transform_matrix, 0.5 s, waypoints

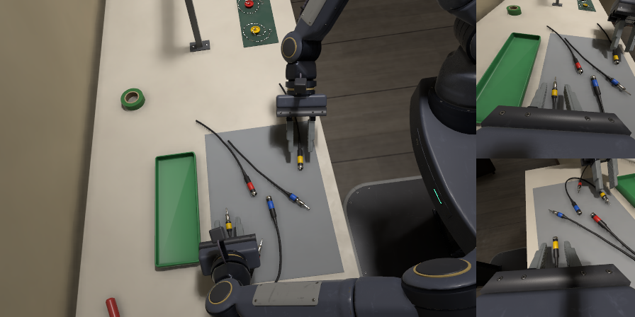R 451 -97 38, 10 76 -64, 99 -14 0, 34. L 639 70 37, 3 -80 -60, -100 -3 0, 34. Camera 576 309 795, 3 -46 -89, -99 10 -9
right matrix: 0.088 0.991 0.105 0.451 0.636 -0.137 0.759 -0.097 0.767 0.000 -0.642 0.038; gripper: 0.034
left matrix: 0.021 -0.999 0.025 0.639 -0.602 -0.033 -0.798 0.070 0.799 0.002 -0.602 0.037; gripper: 0.034

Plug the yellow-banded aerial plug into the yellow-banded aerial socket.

right matrix: 0.089 0.990 0.106 0.451 0.636 -0.138 0.759 -0.093 0.767 0.000 -0.642 0.016
left matrix: 0.017 -0.999 0.030 0.638 -0.567 -0.034 -0.823 0.068 0.824 -0.002 -0.567 0.015
